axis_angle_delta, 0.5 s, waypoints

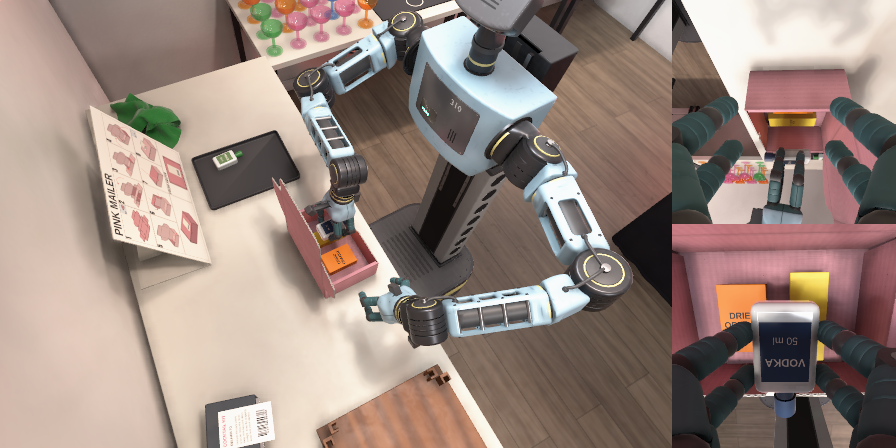R 447 42 939, 15 -1 -99, -4 -100 1, 40, tips 18 -27 130, 19 29 131, -19 29 131, -19 -28 131. L 451 271 970, -5 -57 -82, 100 -8 0, 63, tips 19 40 131, 19 -40 131, -19 -40 131, -19 41 132. Base. Camera 723 493 1886, -26 -42 -87, -86 50 2

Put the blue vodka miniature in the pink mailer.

right position: 0.6 5.1 -0.2; rotation: 0.55 -0.68 0.48 0.8; gripper: 2.5; thumb: 0.0 1.4 -0.4; index: 0.0 -2.3 -0.7; middle: 0.0 -2.3 -0.8; ring: 0.0 2.2 -0.7
left position: 0.0 0.0 0.0; rotation: -0.52 -0.85 0.02 0.1; gripper: 6.4; thumb: 0.0 0.1 0.0; index: 0.0 0.0 0.0; middle: 0.0 0.0 0.0; ring: 0.0 0.0 0.0
